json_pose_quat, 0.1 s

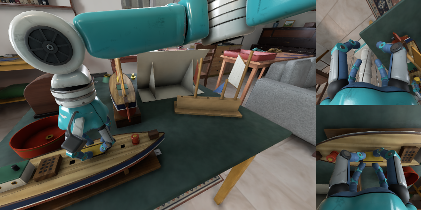R 384 -2 110, 2 1 -100, 77 64 3, 26, tips 0 -17 119, 23 0 122, 0 22 123, -19 0 121. L 321 330 146, 0 0 -100, 100 8 0, 53, tips 0 33 123, 33 0 123, 0 -34 123, -33 0 123. Base. Head -28 32. Camera 156 -42 337, 75 -40 -53, -47 -88 0
{"right": {"position": [0.384, -0.002, 0.110], "rotation": [0.008, 0.423, 0.906, 0.010], "gripper": 0.026, "thumb": [0.000, -0.017, 0.119], "index": [0.023, 0.000, 0.122], "middle": [0.000, 0.022, 0.123], "ring": [-0.019, 0.000, 0.121]}, "left": {"position": [0.321, 0.330, 0.146], "rotation": [0.002, 0.678, 0.735, 0.001], "gripper": 0.053, "thumb": [0.000, 0.033, 0.123], "index": [0.033, 0.000, 0.123], "middle": [0.000, -0.034, 0.123], "ring": [-0.033, 0.000, 0.123]}, "base": [0.000, 0.000, 0.000], "head": [-0.487, 0.558]}

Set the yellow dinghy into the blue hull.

{"right": {"position": [0.385, -0.001, 0.104], "rotation": [0.008, 0.421, 0.907, 0.014], "gripper": 0.010, "thumb": [0.000, -0.003, 0.111], "index": [-0.008, 0.000, 0.102], "middle": [0.000, -0.009, 0.102], "ring": [0.007, 0.000, 0.103]}, "left": {"middle": [0.000, -0.034, 0.124]}}
